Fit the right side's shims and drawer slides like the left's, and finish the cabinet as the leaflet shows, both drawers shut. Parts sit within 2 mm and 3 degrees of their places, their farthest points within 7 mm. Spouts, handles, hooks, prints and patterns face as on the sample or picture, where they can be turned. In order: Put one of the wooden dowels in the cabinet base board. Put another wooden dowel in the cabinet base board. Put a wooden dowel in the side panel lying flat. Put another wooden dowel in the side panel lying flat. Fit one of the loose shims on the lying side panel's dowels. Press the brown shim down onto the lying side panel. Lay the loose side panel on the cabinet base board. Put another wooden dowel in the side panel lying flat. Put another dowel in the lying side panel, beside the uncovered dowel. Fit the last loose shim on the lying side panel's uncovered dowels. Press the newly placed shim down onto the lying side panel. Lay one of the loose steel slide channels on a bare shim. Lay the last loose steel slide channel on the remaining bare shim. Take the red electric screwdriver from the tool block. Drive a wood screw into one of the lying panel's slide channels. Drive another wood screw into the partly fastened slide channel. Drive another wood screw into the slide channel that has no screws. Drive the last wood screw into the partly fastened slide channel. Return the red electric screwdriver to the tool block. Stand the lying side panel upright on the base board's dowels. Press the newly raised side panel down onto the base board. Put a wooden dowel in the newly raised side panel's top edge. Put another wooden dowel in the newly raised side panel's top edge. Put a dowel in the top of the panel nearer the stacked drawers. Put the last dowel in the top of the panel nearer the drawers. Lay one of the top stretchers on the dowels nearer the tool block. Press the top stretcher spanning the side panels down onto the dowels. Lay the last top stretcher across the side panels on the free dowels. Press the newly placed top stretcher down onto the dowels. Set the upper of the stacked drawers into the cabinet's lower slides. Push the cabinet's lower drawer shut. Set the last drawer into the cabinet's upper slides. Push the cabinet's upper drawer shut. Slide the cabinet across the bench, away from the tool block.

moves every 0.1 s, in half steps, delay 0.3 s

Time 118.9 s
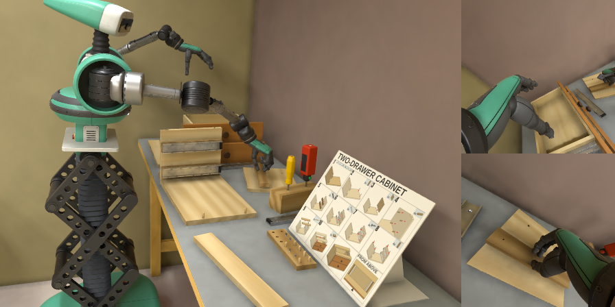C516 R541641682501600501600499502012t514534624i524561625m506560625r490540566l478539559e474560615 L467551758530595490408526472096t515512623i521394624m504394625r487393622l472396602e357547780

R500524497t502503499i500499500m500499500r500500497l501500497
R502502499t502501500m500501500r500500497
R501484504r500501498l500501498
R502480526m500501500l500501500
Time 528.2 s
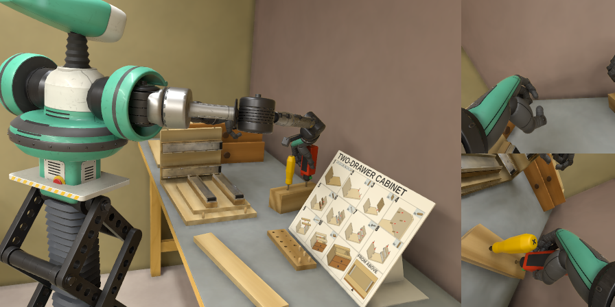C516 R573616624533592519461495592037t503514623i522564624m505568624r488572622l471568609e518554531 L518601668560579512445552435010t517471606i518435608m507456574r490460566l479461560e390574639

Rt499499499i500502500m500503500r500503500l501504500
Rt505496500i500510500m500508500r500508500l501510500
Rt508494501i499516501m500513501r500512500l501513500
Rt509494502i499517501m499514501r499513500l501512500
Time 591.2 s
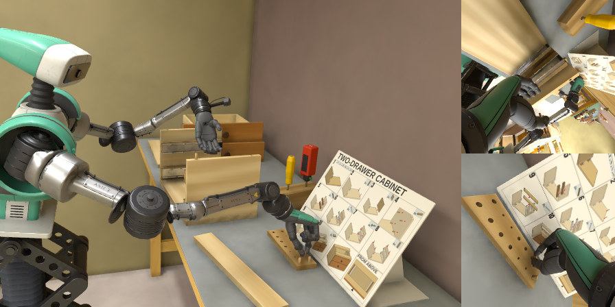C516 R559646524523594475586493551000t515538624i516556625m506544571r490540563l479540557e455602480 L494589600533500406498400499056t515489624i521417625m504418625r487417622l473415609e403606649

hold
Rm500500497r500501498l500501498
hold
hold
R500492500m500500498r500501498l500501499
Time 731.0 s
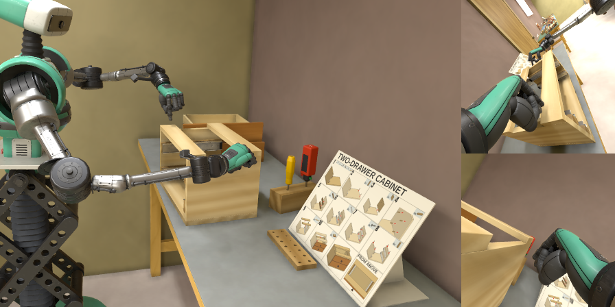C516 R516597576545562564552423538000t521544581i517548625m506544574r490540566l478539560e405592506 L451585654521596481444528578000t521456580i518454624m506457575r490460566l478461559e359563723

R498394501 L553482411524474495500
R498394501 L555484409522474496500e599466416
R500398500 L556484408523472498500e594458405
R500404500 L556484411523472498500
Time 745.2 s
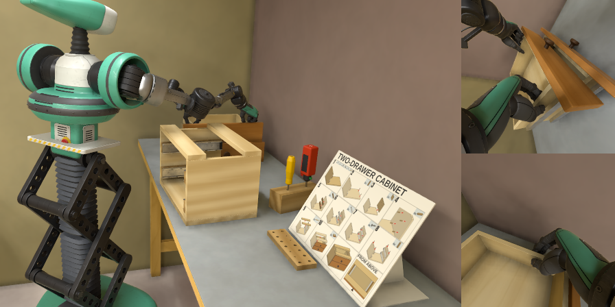C516 R527614771489591541596499528004t516537624i523556625m507556625r490540560l479540555e474574666 L460615752487591540405500469004t516463624i526444625m508444625r490460561l479460555e359563740

R500478500 L499478498r500499497l500499498e500482503
R499458498 L497460500
R498442494r500501499l500501499 L496444498502502499500
R494428479500506500500e522480476 L490432493500506500500t503472486r499499499l500499499
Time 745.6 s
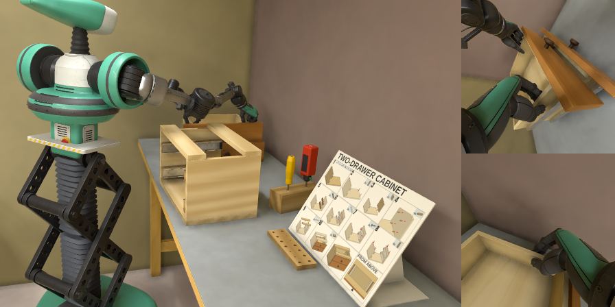C516 R527613771489591541596499528004t515537624i523556625m507556625r490541558l479539553e474573666 L460614752487591540405500469004t516463624i526444625m508444625r490460558l479460553e359562740

R490418460500512500500e532480459 L482420489500512500500
R487416445500516500500r499501499l500501499e533484448 L475416484500518500500
R483414440500518500500e527484450 L474416482500520500500r500498499
R482414439500520500500e524482455 L472418483498518501500
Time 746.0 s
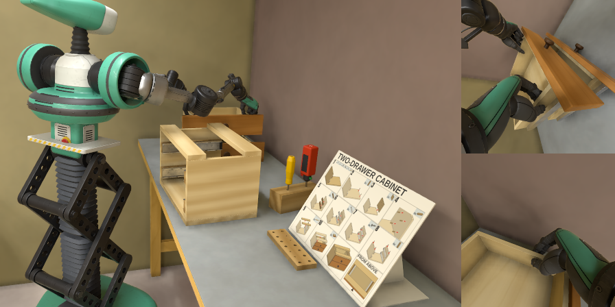C516 R526599766491591541597499523004t515537624i523556625m507556625r490542557l478541552e478570661 L458599751490591541403500475004t516463624i526444625m508444625r490458557l478459551e356557743

R482414439500520500500e520478460 L474418485498518501500
R482414439500520500500e518474464 L476418485500518500500
R482414439500518500500 L479416486501520502500
R481420442500518500500 L479422486501518502500
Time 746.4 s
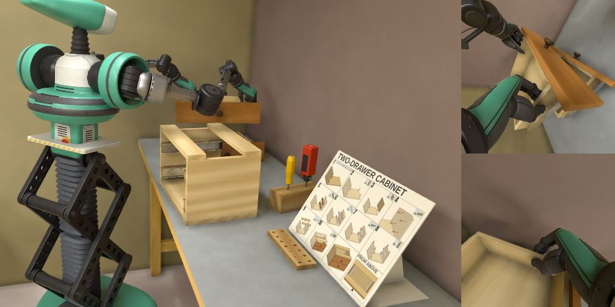C516 R523583753497591542600499509004t515537624i523556625m507556625r490543556l478541551e483567651 L453583748496591541401500488004t516463624i526444625m508444625r490457556l478458551e350550747

R481424447500516500500 L480426487500516500500
R482434456498514501500 L483438488498514501500
R486450465498512501500 L487450492498510501500
R490466477 L491470494500506500500
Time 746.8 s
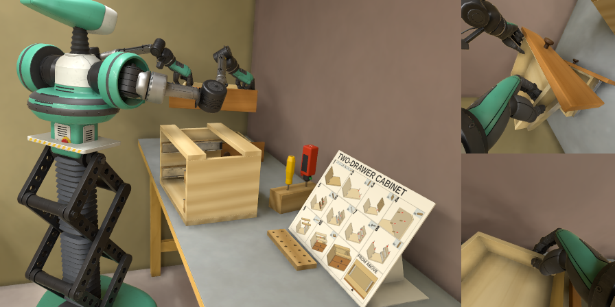C516 R519567742503591542600499497004t515537624i523556625m507556625r490543556l478541551e486562645 L449568745501591542400500501004t516463624i526444625m508444625r490457556l478458551e346544748

L496486498
L499494498
R499496498
hold
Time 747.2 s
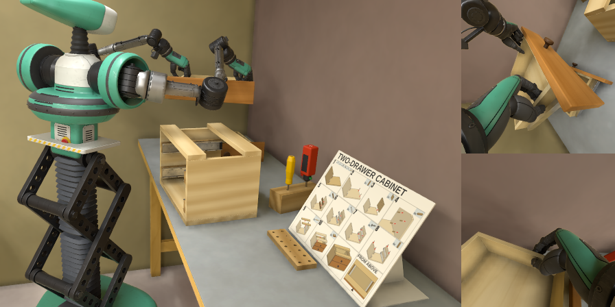C516 R517562738504591542600499492004t515537624i523556625m507556625r490543556l478541551e486560644 L448563744502591542400500505004t516463624i526444625m508444625r490457556l478458551e344542748

B498501497
B492503490
B483507478
B474512466
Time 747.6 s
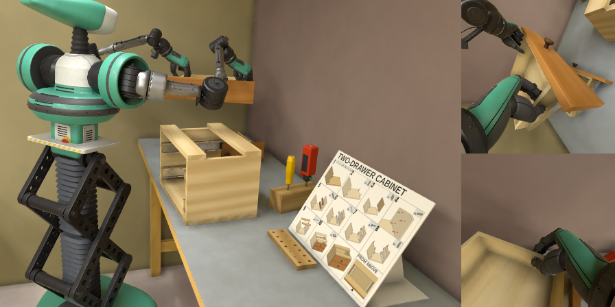C516 R518562738504591542600499492004t515537624i523556625m507556625r490543556l478541551e486560644 L448563744502591542400500505004t516463624i526444625m508444625r490457556l478458551e344542748

B466516454
B459519444
R491490494502502499500 B453523436
R495494496 B448526429
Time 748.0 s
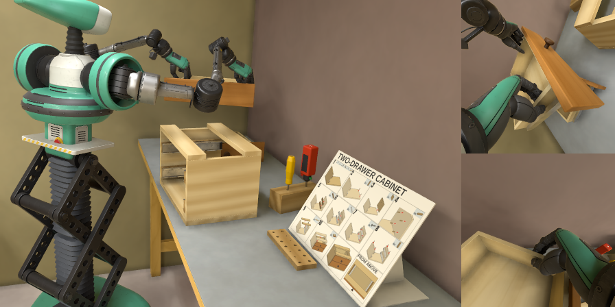C516 R517563718507591541599499483004t515537624i523556625m507556625r490543556l478541551e477560627 L448563730506591541401500514004t516463624i526444625m508444625r490457556l478458551e345542743

B444528423
B442529420
B441530418
B441530418
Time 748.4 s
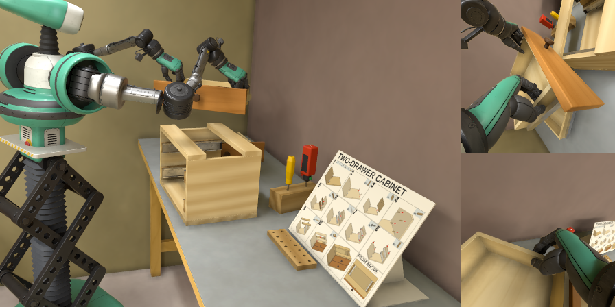C516 R506563666517591538592499461004t515537624i523556625m507556625r490543556l478541551e451560592 L442563694515591539407500536004t516463624i526444625m508444625r490457556l478458551e345542732

B442529420
B444527424
B449525430
B454522437
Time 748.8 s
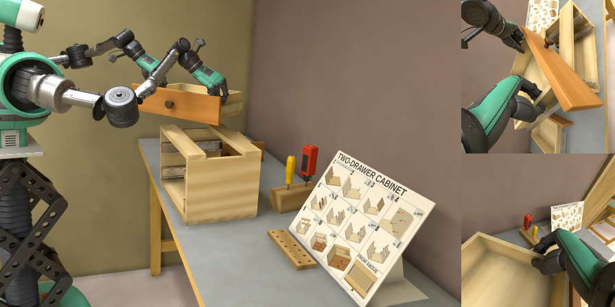C516 R486562623525591534582499443004t515537624i523556625m507556625r490543556l478541551e412560559 L429562664523591535416500555004t516463624i526444625m508444625r490457556l478458551e342542720

B461519446
B468515456
Lt504471486i495516493m497514493 B476511467
B484506479
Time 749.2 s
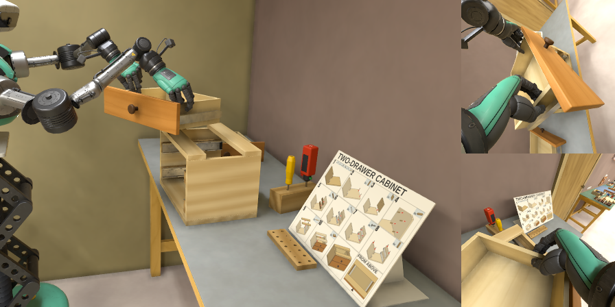C516 R461562589531591529570499429004t515537624i523556625m507556625r490543556l478541551e377560539 L412562639529591530428500569004t516463624i526444625m508444625r490457556l478458551e337542711

hold
hold
hold
hold
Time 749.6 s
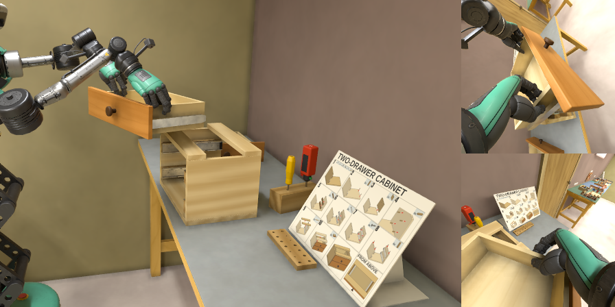C516 R450562578533591527565499424004t515537624i523556625m507556625r490543556l478541551e363560534 L405562631531591528433500574004t516463624i526444625m504444625r490457556l478458551e335542707

hold
hold
hold
hold
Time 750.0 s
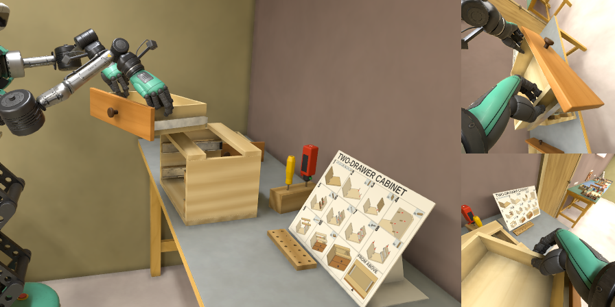C516 R452563579532591527565499424004t515537624i523556625m507556625r490543556l478541551e364560534 L407563632531591528433500574004t516463624i526444625m504444625r490457556l478458551e336542707

hold
R484496495500502500500 L488498497500502500500
R462494486500504500500 L470496493t503471487i494517493
R440494477500506500500 L450494487500504500500
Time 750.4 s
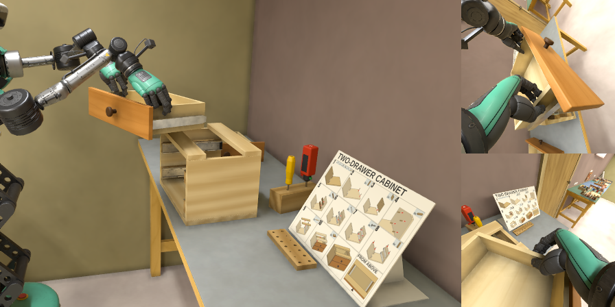C516 R452562579533591527565499424004t515537624i523556625m507556625r490543556l478541551e363560534 L406563632531591528433500574004t516463624i526444625m504444625r490457556l478458551e335542707

R428494471500506500500 L440494483500506500500
R416494465500508500500 L429498478500508500500t504470486i500515493
R409496461500508500500 L423500477500508500500
R403504460500510500500e438482434 L422506479500510500500
